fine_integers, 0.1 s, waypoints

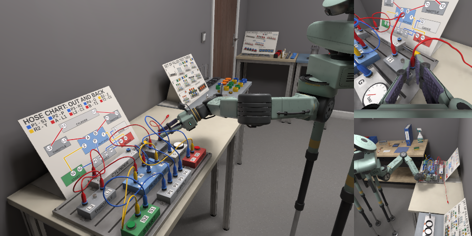R 805 -90 79, 88 18 -44, 20 -98 0, 11. Base. Camera 743 890 579, 0 -92 -40, -100 1 -3
80538,-9041,7884,-25643,-2628,-15979,1084,0,0,0

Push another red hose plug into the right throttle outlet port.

80582,-8880,6891,-25793,-2647,-15655,0,50,35,0
